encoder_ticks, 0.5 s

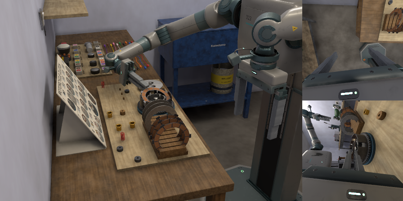R joints 39 57 -51 78 -39 93 -13, 488 -303 900, -33 91 -26, 9 -24 -97, 10. L joints -26 121 27 124 112 -73 45, 455 391 1080, 0 0 -100, 0 -100 0, 128. Torso joints 716. Base. Camera 1021 976 1552, -36 -81 -46, -91 41 -2
2493,2701,1464,2934,1605,3103,1900,10,1748,3423,2360,3459,3322,1217,2560,128,716,0,0,2048

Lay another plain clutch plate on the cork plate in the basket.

2567,2761,1469,3062,1566,3035,2061,10,1748,3423,2360,3459,3322,1217,2560,128,716,0,0,2048
